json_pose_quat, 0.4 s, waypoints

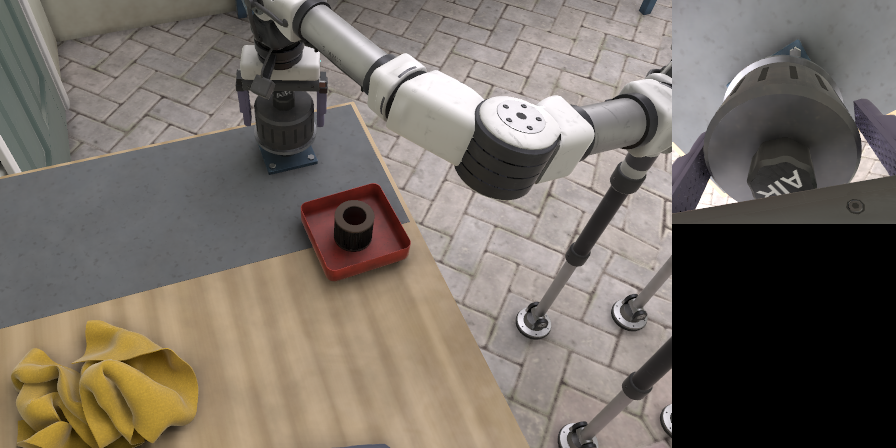R 792 -164 880, 0 0 -100, 99 -14 0, 103. Camera 835 559 1575, -11 -59 -80, -99 15 3
{"arm": {"position": [0.792, -0.164, 0.880], "rotation": [0.000, -0.756, -0.654, 0.003], "gripper": 0.103}}

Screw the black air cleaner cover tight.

{"arm": {"rotation": [0.001, -0.759, -0.652, 0.003], "gripper": 0.081}}
